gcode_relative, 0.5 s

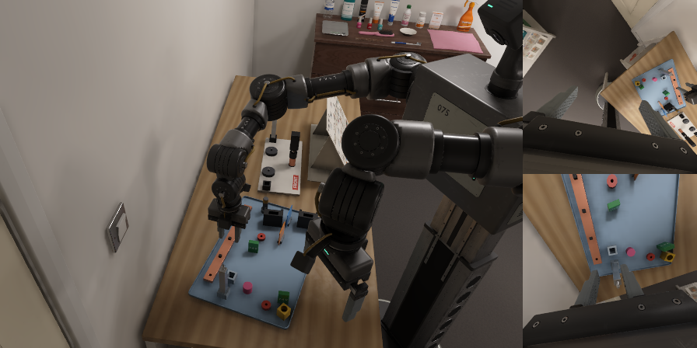R 595 -269 988, -1 0 -100, -71 70 1, 38. L 608 177 1339, 0 0 -100, 0 -100 0, 110. Base. Camera 929 482 1952, -37 -65 -66, -89 46 5

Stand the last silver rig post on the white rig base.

T1 G91 G1 X34.0 Y42.5 Z-23.8 A-0.3 B-0.3 C-1.9 S38.4
T2 G91 G1 X0.1 Y0.3 Z-0.1
